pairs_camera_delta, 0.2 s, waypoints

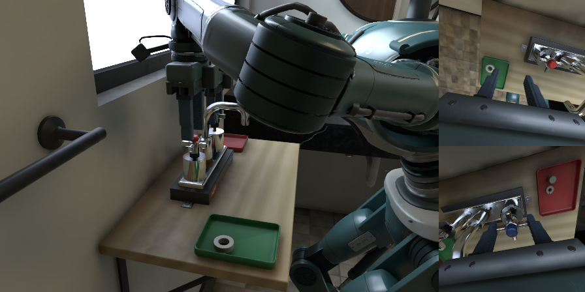R -12 -78 852, 0 93 38, 25 -37 90, 57. L -48 -33 591, 0 93 38, 25 -37 90, 48. Base. Camera 392, 1 -92 -38

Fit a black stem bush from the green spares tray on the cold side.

R: position x=+0 y=+12 z=+5 grip=-11 | base forward=+0 left=+0 turn_left=+0.0
